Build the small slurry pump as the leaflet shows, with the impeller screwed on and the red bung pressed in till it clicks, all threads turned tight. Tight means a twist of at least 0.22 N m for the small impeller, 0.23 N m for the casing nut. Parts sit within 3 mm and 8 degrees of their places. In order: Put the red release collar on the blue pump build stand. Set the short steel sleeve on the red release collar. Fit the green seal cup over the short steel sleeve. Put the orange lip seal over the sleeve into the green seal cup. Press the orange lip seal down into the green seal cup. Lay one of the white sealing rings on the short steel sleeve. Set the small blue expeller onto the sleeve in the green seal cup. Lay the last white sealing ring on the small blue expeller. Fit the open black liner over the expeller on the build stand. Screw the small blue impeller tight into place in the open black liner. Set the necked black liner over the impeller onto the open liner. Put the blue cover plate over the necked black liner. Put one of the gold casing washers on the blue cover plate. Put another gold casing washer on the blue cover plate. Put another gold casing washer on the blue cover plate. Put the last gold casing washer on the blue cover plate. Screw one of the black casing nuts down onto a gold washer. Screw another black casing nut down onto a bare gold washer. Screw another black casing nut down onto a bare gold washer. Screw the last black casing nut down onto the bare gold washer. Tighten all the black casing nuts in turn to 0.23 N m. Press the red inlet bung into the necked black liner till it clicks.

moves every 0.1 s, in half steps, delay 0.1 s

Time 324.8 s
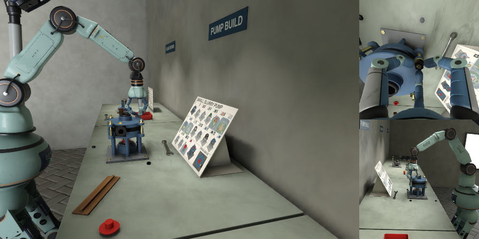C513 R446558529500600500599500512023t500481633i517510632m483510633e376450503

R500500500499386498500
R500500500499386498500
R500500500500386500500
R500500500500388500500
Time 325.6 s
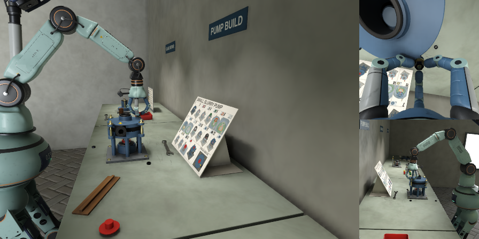C513 R446558529500600500484500599023t500481633i517510632m483510633e376450503

R500500500499386498500
R500500500499394498500
R500500500499434498500
R500500500500476500500
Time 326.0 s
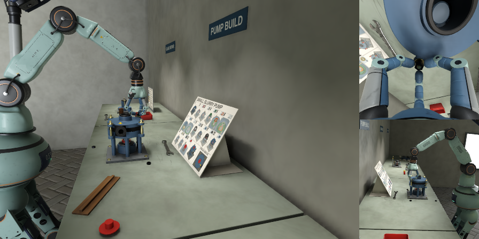C513 R446558529500600500413500549023t500481633i517510632m483510633e376450503

hold
hold
R500500500500504500500t500505500i496498500m504498500
R500500500500506500500
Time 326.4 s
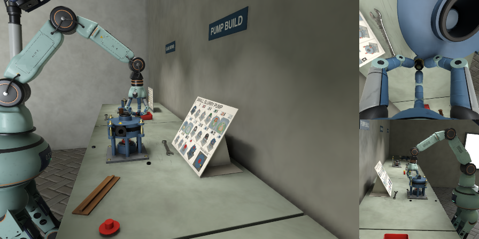C513 R446558529500600500411500545023t500481633i517510632m483510633e376450503

R500500500500508500500t500505500i496498500m504498500
R500500500500518500500t500504500i496498500m505497500
R500500500500556500500t500499500i496497500
R500500500500594500500t500502498i497498498m503498497
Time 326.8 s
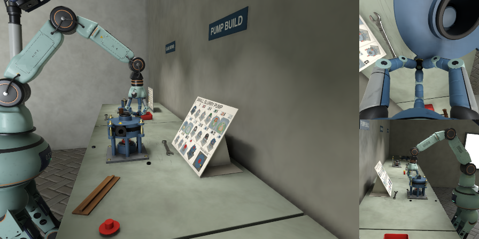C513 R447558529500600500417500556014t500486633i513508633m487508633e376450503

R500502500500612500500t500505496i493496495m507495494
R502502499501614502500t500509494i490495492m510494491
R502500499501612502500t500508495
R500500500500612500500
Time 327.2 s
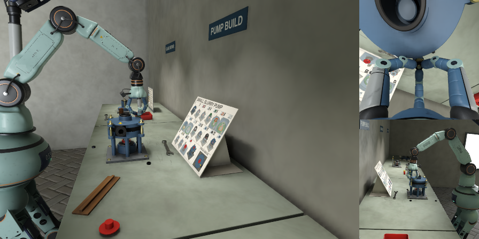C513 R446558529500600500486500599012t500486632i512507632m488507632e376450503

R500500500500614500500t500506496
R500500500501614502500
R502500499501614502500
R502500499500614500500
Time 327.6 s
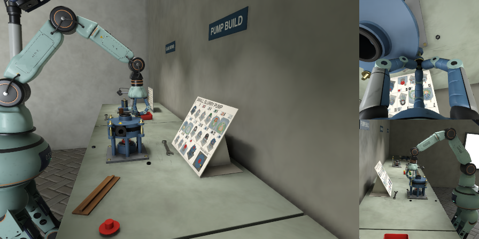C513 R446558529500600500566500575012t500487632i512507632m488507632e376450503

R500500500500614500500
R500500500500614500500
R502500499501614502500
R502500499503614501500
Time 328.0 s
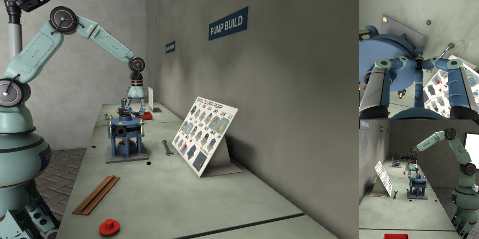C513 R446558529500600499600500510012t500486632i512507632m488507632e376450504

R500500500500616500500
R500500500500614500500
R500500500500614500500
R500500500500614500500
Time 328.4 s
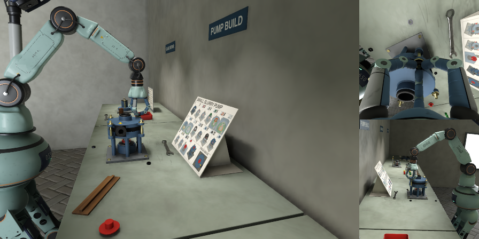C513 R446558529500600500565500424012t500486632i512507632m488507632e376450504

R500500500500614500500
R500500500500614500500i491493492m509495493
R500500500501614502500
R500500500501614502500
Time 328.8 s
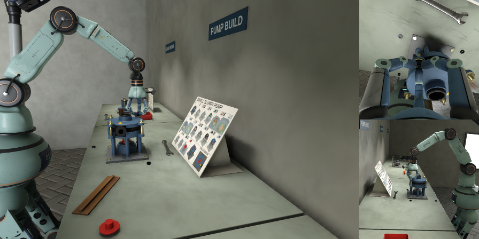C513 R447558529500600500484500401012t500486632i512507632m488507632e376450504

R500500500500612500500
R500500500500606500500
R500500500500568500500
hold
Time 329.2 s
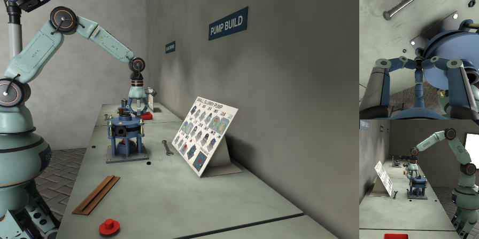C513 R446558529500600500419500442012t500486632i512507632m488507632e376450503

Rt500505497i493494494m508496495
Rt500504498i494495495m506497496
Rt500503498i496496496m505498497
R500500500500498500500t500501499i498499499m502499499
R500500500500496500500t500499500i501501500m499501500
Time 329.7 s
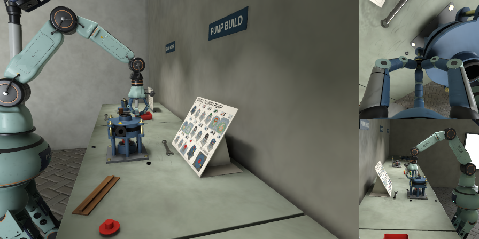C513 R446558529500600500417500445012t500486632i512507632m488507632e376450503

R500502500500492500500t500497500i503502500m497502500
R500502500500480500500t500495500i504502500m496502500
R500500500500444500500t500496500
R500500500500408500500m498501500
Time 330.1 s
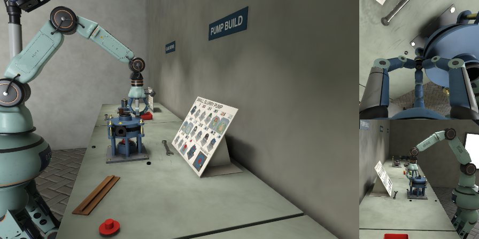C513 R446559529500600500425500434018t500482632i514509632m485508632e376450503

R500500500499390498500i502501500m499501500
R500500500499386498500i501501501
R500500500500386500500i501501501
R500500500500386500500t500499501
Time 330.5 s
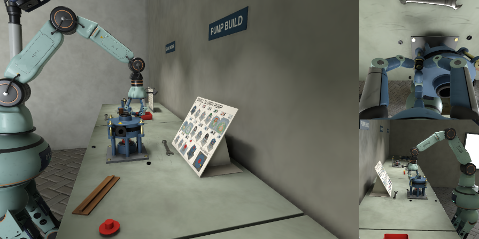C513 R446558529500600500497500400022t500481632i516510632m483509632e376450504

R502500499500386500500
R500500500500386500500m500501501
R500500500500386500500
R500500500499388498500
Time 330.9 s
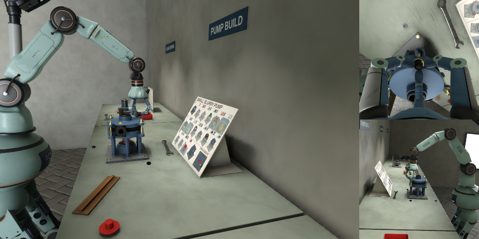C513 R446559529500600500574500433023t500480633i517510633m483510632e376450504

R500500500499386498500
R500500500500386500500
R500500500500388500500
R500500500500388500500
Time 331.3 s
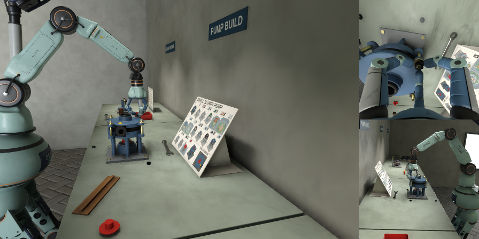C513 R447558529500600500599500512023t500480633i517510633m483510633e376450503

R500500500500386500500
R500500500500386500500
R500500500499386498500
R500500500499386498500
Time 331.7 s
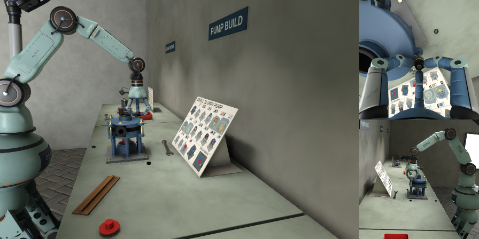C513 R447558529500600500556500583023t500480633i517510633m483510633e376450503

R500500500500386500500
R500500500500388500500
R500500500499386498500
R500500500499386498500
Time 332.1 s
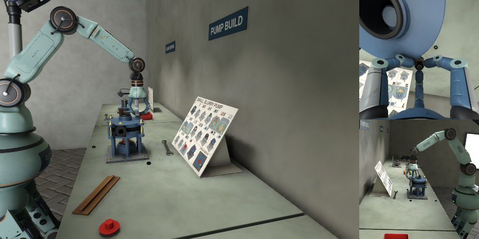C513 R447558529500600500473500596023t500480633i517510633m483510633e376450503

R500500500499386498500
R500500500500396500500
R500500500500434500500
R500500500500476500500
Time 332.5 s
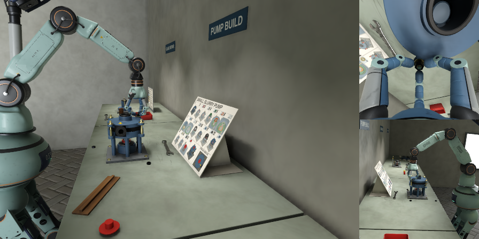C513 R446558529500600500413500549023t500480633i517510633m483510633e376450503

hold
hold
R500500500500504500500t500505500i496497500m505497500
R500500500500506500500
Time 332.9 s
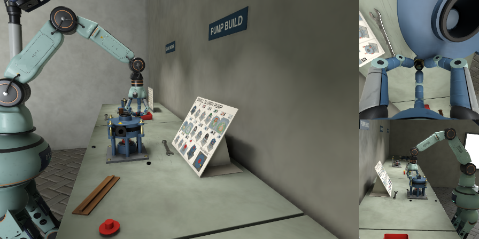C513 R446558529500600500411500545023t500480633i517510633m483510633e376450503

R500500500500508500500t500505500i496497500
R500500500500518500500t500505500i495497500m504497500
R500500500500556500500t500500499i499500499m501499499
R500500500500594500500t500502497i495498496m505496496
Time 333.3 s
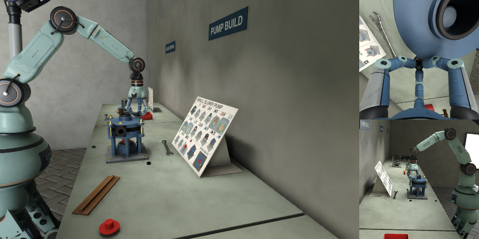C513 R446558529500600500417500556013t500486634i513507634m487508634e376450503

R500502500500612500500t500505495i491496493m509494492
R500502500500614500500t500508495i489494492m511493491
R502500499501612502500t500507496
R502500499501614502500
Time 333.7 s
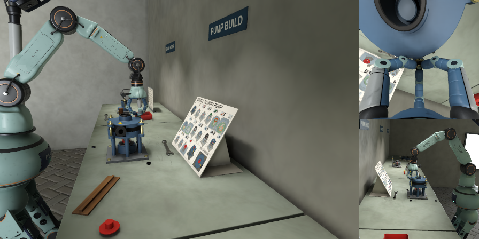C513 R446559529500600500485500599012t500486632i511507632m488507632e376450503

R502500499501614502500i491494493
R502500499500612500500
R502500499500614500500
R502500499500614500500
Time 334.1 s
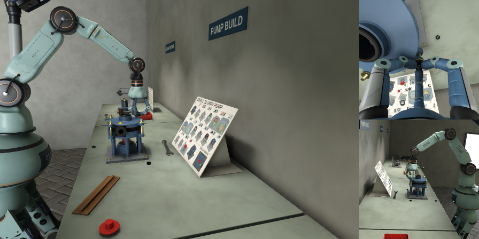C513 R446559529500600500565500576012t500486632i512507632m488507632e376450504

R502500499501616502500
R500500500501614502500
R500500500500612500500
R500500500500614500500
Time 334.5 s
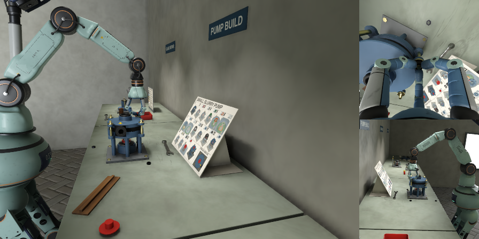C513 R447559529500600500599500510012t500486632i512507632m488507632e376451504

R500500500500614500500
R500500500500614500500
R500500500500614500500
R500500500502614499500
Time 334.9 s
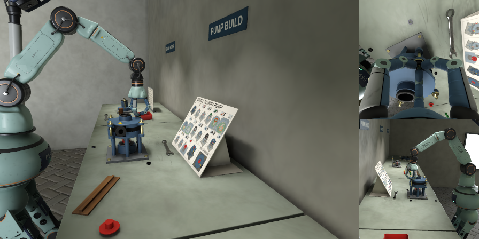C513 R447559529500600500564500423012t500486632i511507632m488507632e376451504

R500500500500612500500
R500500500500614500500
R500500500500614500500
R500500500501612502500
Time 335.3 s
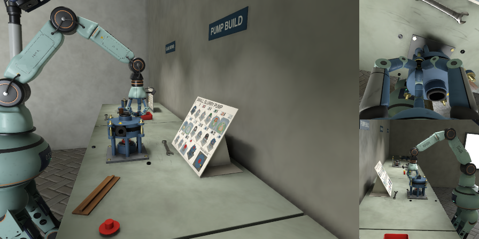C513 R447559529500600500484500401012t500486632i511507632m488507632e376450504

R500500500501612502500
R500500500500606500500i491493493m512495492
R500500500500568500500
hold
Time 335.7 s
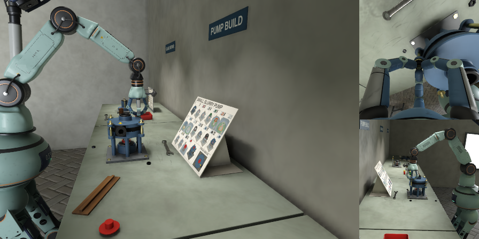C513 R446559529500600500419500442012t500486632i512507632m488507632e376450503

Rt500505497i493494494m510496493
R500500500500500500500t500504498i495495496m508497495
hold
Rt500503498i496496497m506498496
R501500502500498500500t500501499i498499499m502499499
R501502502500496500500t500499500i501501500m499500500
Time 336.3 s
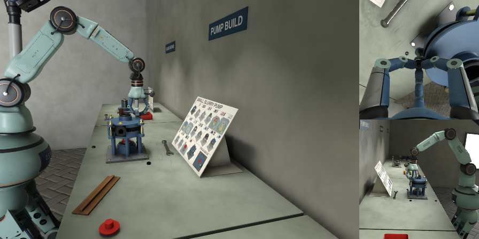C513 R446559529500600500417500445012t500486632i512507632m488507632e376450503

R500502500500492500500t500496500i503502500m497501500
R500502500500480500500t500495500i504502500m496502500
R502502499500444500500
R500500500499408498500t500498500m497502500
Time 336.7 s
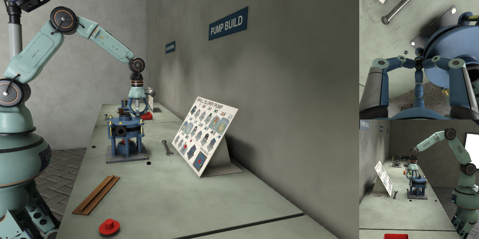C513 R447559529500600500430500428019t500482632i515509632m485508632e376451503

R500500500499390498500
R500500500500388500500i501501500
R500500500500384500500t500499501
R500500500500386500500
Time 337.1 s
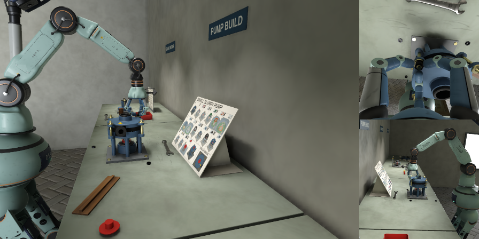C513 R447559529500600500507500400022t500481632i516510632m483510632e376450504

R500500500499386498500
R500500500499386498500
R500498500500386500500
R500500500500388500500
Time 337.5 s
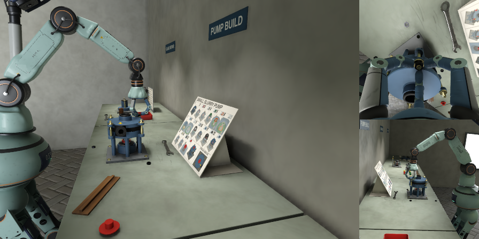C513 R446559529500600500574500433023t500480633i516510632m483510632e376450504

R500500500500388500500
R500500500500386500500
R500500500499386498500
R500500500499388498500
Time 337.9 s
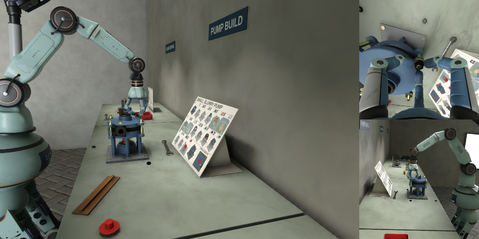C513 R447559529500600500597500522023t500480633i516510632m483510632e376450504

R500500500500386500500
R500500500500386500500
R500500500500388500500
R500500500499388498500
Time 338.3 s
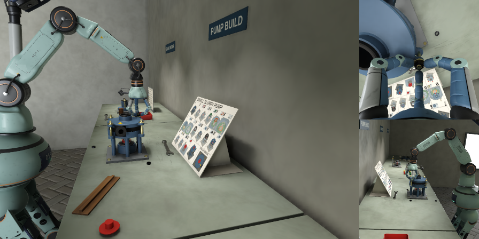C513 R446559529500600500546500589023t500480633i516510632m483510632e376450503

R500500500499386498500
R500500500499386498500
R500500500500388500500
R500500500500388500500
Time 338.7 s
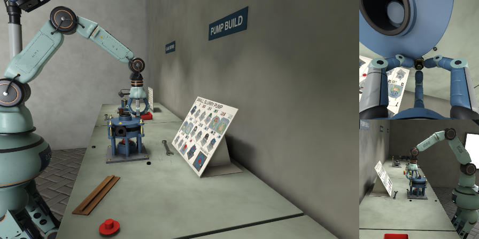C513 R446559529500600500463500593023t500480633i516510632m483510632e376450503

R500500500499386498500
R500500500499394498500
R500500500500434500500
R500500500500476500500
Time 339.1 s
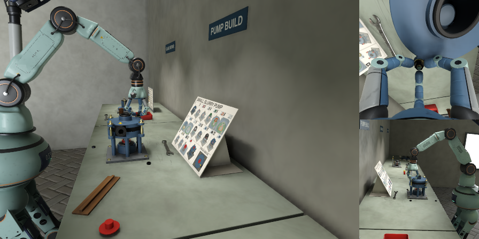C513 R446559529500600500412500547023t500480633i516510632m483510632e376450503

hold
hold
R500500500500504500500t500505500i496498500m504498500
R500500500500506500500
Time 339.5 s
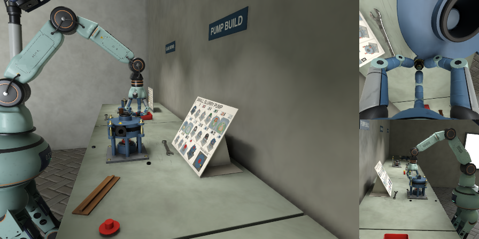C513 R446559529500600500411500545023t500480633i516510632m483510632e376450503

R500500500500508500500t500505500i496498500m504498500
R500500500500518500500t500504500i496497500m504498500
R500500500500556500500t500504500i496497500m504498500
R500500500500594500500t500501498i498499498m502498498
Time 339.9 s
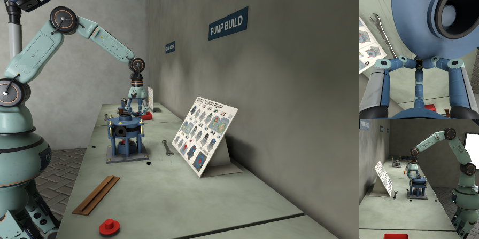C513 R447559529500600500418500557013t500486633i513507633m487508633e376450503

R500502500501610502500t500503496i494497495m506496495
R500502500501612502500t500506494i490495492m509494492
R500500500500614500500t500506496i491495494
R500500500500614500500i491495493
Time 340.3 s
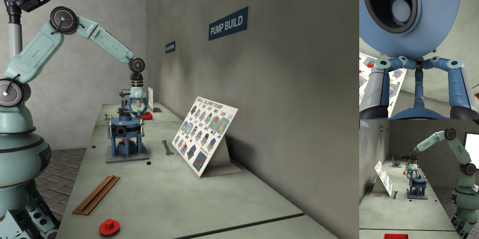C513 R446559529500600500495500600012t500486631i512507632m488507632e376450503

R502500499501614502500i491494493
R502500499501614502500
R500500500501616502500
R500500500500614500500
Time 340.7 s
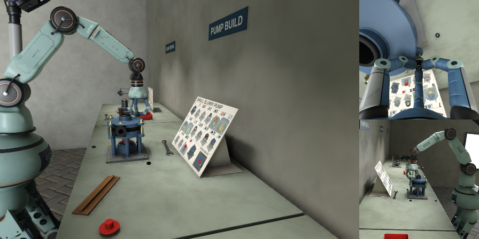C513 R446559529500600500573500568012t500486632i511507632m488506632e376450504

R500500500500612500500
R500500500500614500500
R500500500501614502500
R500500500501612502500
